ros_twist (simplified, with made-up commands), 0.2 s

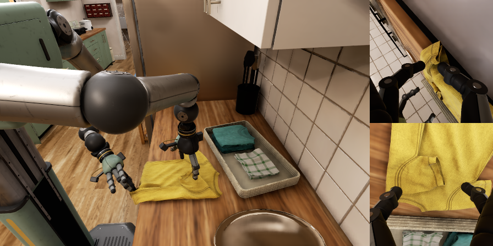R 529 -1 991, -1 1 -100, -39 92 1, 93, tips 0 -56 145, 23 99 132, 0 54 147, -23 97 134. L 311 -40 928, 64 -61 -47, 4 64 -77, 18, tips 0 19 145, 23 -102 130, 0 -17 146, -23 -102 130. Base. Camera 524 -529 1524, 0 84 -55, 100 -3 -4

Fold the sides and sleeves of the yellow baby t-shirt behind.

right_twist: {linear: {x: 0.000, y: 0.000, z: 0.000}, angular: {x: 0.00, y: 0.00, z: 0.00}}
right_gripper: {position: 0.094}
right_thumb: {thumb_x: 0.000, thumb_y: 0.000, thumb_z: 0.000}
right_index: {index_x: 0.000, index_y: 0.000, index_z: 0.000}
right_middle: {middle_x: 0.000, middle_y: 0.000, middle_z: 0.000}
right_ring: {ring_x: 0.000, ring_y: 0.000, ring_z: 0.000}
left_twist: {linear: {x: -0.034, y: 0.029, z: 0.006}, angular: {x: 0.00, y: 0.00, z: 0.00}}
left_gripper: {position: 0.019}
left_thumb: {thumb_x: 0.000, thumb_y: 0.000, thumb_z: 0.000}
left_index: {index_x: 0.000, index_y: 0.009, index_z: 0.005}
left_middle: {middle_x: 0.000, middle_y: 0.000, middle_z: 0.000}
left_ring: {ring_x: 0.000, ring_y: 0.009, ring_z: 0.005}
cmd_vel: {linear: {x: 0.000, y: 0.000}, angular: {z: 0.00}}
